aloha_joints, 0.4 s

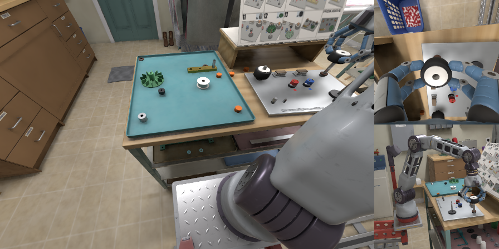R joints 50 24 84 1 72 134, 692 -444 85, 2 0 -100, -100 7 -2, 43, tips 19 -30 135, 18 29 131, -18 28 130, -18 -29 131. Torso joints 156. Base. Camera 318 179 317, 57 -9 -81, -16 -99 0
[0.872, 0.413, 1.458, 0.009, 1.257, 2.337, 0.34, 0.019, -0.030, 0.135, 0.018, 0.029, 0.131, -0.018, 0.028, 0.130, -0.018, -0.029, 0.131, 0.156, 0.000, 0.000, 0.000]

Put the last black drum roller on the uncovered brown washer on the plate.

[0.876, 0.431, 1.492, 0.008, 1.203, 2.333, 0.22, 0.019, -0.017, 0.130, 0.018, 0.009, 0.122, -0.017, 0.010, 0.124, -0.017, -0.009, 0.123, 0.156, 0.000, 0.000, 0.000]
